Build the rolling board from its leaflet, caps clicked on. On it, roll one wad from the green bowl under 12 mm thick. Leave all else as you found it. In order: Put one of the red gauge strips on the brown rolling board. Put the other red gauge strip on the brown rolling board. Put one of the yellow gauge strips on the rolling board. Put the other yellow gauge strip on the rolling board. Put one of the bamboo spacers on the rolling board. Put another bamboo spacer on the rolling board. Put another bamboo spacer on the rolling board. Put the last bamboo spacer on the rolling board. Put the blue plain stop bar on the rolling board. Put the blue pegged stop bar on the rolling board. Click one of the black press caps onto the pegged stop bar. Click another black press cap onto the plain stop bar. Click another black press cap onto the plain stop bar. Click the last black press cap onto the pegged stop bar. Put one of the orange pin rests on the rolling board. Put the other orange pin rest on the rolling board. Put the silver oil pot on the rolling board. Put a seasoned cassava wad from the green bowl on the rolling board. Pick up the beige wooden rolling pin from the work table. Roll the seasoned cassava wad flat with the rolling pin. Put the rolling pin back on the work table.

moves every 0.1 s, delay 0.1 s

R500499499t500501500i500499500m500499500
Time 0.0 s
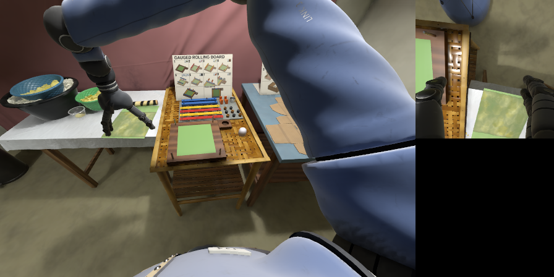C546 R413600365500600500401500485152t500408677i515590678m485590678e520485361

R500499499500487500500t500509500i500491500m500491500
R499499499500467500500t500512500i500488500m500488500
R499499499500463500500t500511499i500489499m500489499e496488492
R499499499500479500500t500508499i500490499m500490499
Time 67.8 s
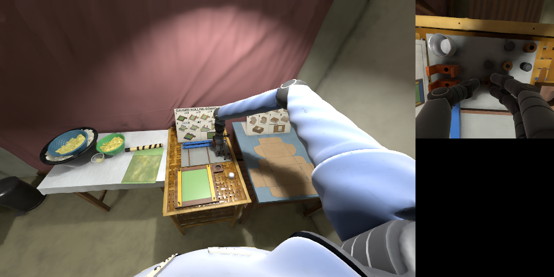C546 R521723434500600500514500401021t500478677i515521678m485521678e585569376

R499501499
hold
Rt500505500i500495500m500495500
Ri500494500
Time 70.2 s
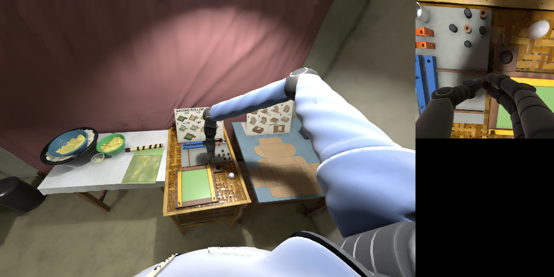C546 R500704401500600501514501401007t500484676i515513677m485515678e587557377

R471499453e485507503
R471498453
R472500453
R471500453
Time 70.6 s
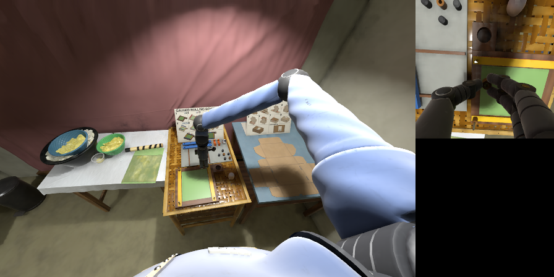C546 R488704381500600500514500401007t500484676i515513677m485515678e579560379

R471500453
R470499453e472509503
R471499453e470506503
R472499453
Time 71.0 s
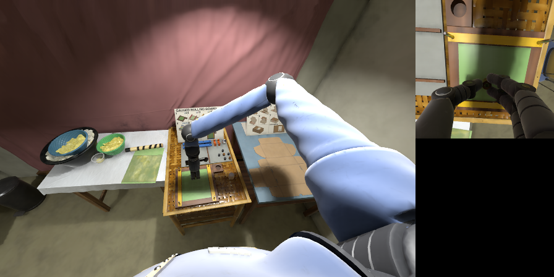C546 R476704362500600500514500401007t500484676i515513677m485515678e567563380

R472499453
R471499453
R471499453
R471499453e460511497
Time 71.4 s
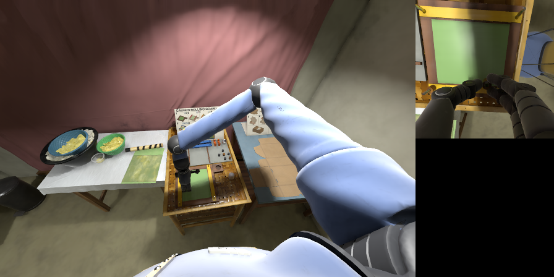C546 R464704342500600500514500401007t500484676i515513677m485515678e552569380

R472501455e460511496
R480506467
R488511480
R495508492
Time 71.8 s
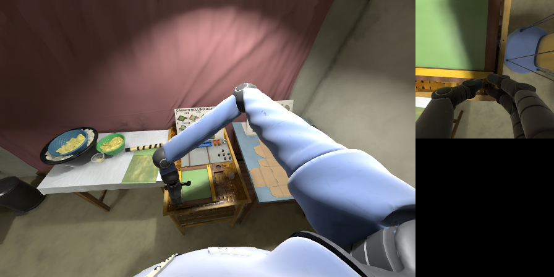C546 R455706328500600500514500401007t500484676i515513677m485515678e538574379

hold
hold
R499499499
hold
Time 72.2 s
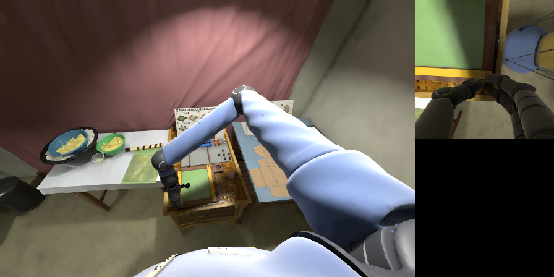C546 R455707328500600500514500401007t500484676i515513677m485515678e537574378

hold
R500503499
R500506498
R500508498
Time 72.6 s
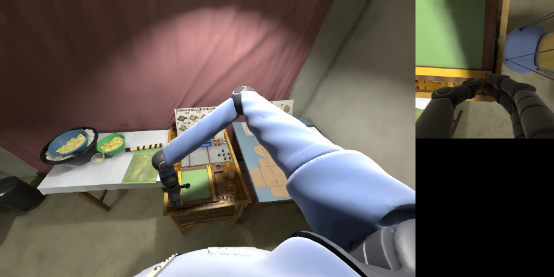C546 R455709327500600500514500401007t500484676i515513677m485515678e538576378

R499508499501500500500
R500513499
R500518499
R500519499
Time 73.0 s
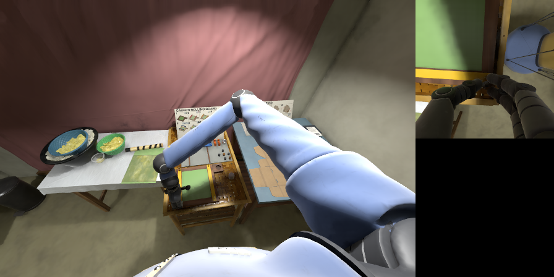C546 R455715327500600500514500401007t500484676i515513677m485515678e537580377

R499516499
R499510498t500502499i500499500m500498499
Rt500497499i500504500m500502499
Rt500494500i500507501m500505500
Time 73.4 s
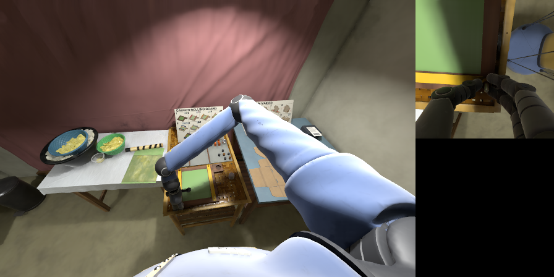C546 R455720327500600500514500401009t500483676i515514677m485516678e537584376

Rt500494500i500507500m500505500
Ri500506501m500505501
Rm500504500
Ri500501500
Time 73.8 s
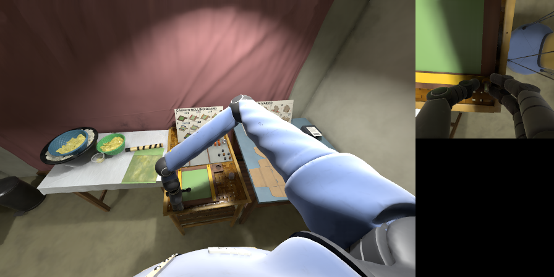C546 R455720327500600500514500401021t500478676i515521678m485520678e537584376

Rm500502500
Rt500501500m500499500
hold
R499497499
R499488499e501489503
R500477500
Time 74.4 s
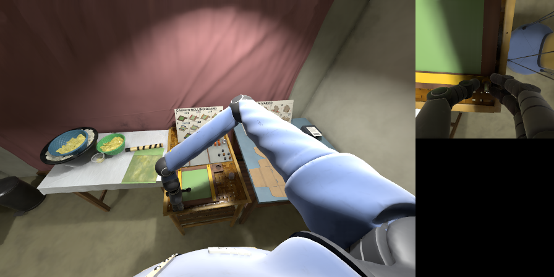C546 R455719327500600500514500401020t500478676i515521678m485521678e537582377

R504466504500499500500
R510462509500498500500
R521474520500496500500
R531490531500495499500
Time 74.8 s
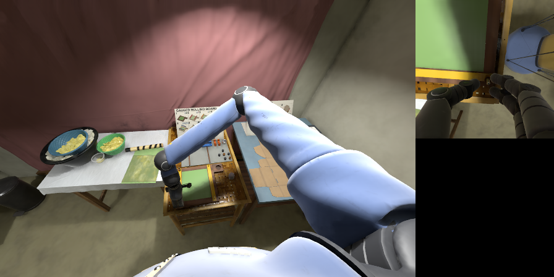C546 R458705331499600501516501401020t500478676i515521678m485521678e545571380

R536499537499494499500e548486504
R537499538499494500500e548484502
R536499537500494500500
R536499536500494500500
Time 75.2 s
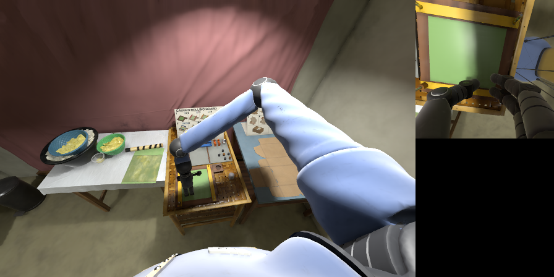C546 R474705346500600500525500403020t500478676i515521678m485521678e564565380

R536498536500493500500
R537499536500493500500
R537499536501494500500e538488494
R537499537501494499500
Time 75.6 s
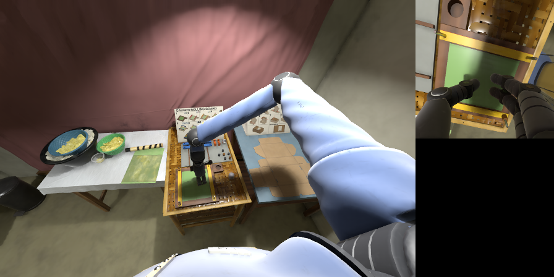C546 R490704362499600500535500406020t500478676i515521678m485521678e582560378

R536498537500494500500
R536499537500494500500
R536498537501494500500e530489492
R536498537501494500500e529492491
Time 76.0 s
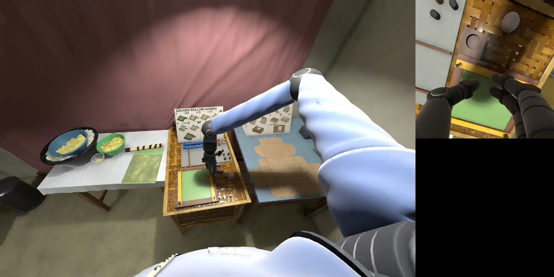C546 R505705378499600500543500410020t500478676i515521678m485521678e596555375

R536498536500494499500e535508488
R537499535500494499500
R538500535500494500500
R536496538501494500500
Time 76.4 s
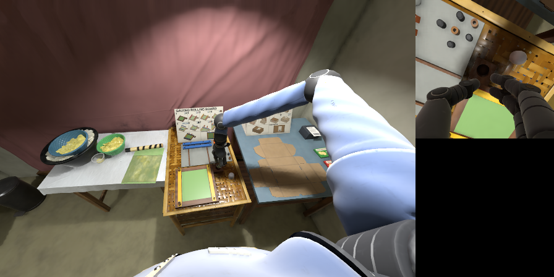C546 R522705394500600499551500414020t500478676i515521678m485521678e609555370

R535499536501494500500
R534500535501494500500
R532507532501495499500e512513494
R526515526501496499500e508521495
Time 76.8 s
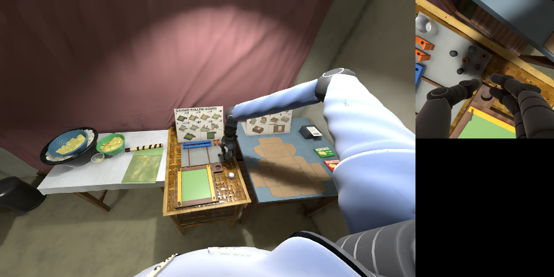C546 R537705410499600500559500419020t500478676i515521678m485521678e615556367

R516520514500497500500
R506519505
R500513500
hold
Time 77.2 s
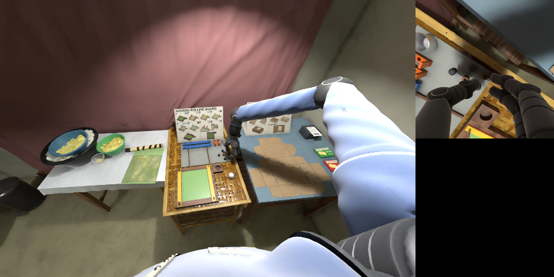C546 R543714416499600499562500421020t500478676i515521678m485521678e615563366

hold
hold
R499506498
R498514498501500499500
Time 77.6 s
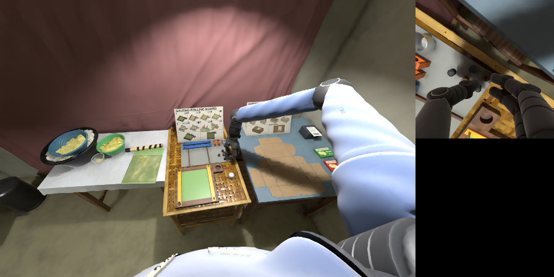C546 R543715416499600500562500421020t500478676i515521678m485521678e615564366

R498517498
R499514500
R500512499
R499510498
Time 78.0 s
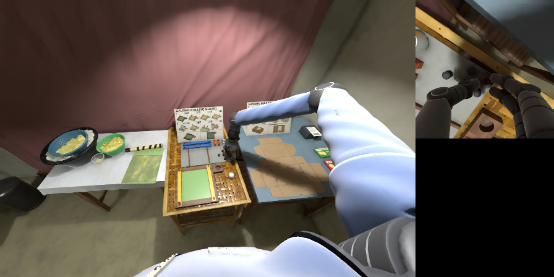C546 R543722416500600500562500421020t500478676i515521678m485521678e613568367

R499505499
hold
hold
Rt500503500i500496500m500497500
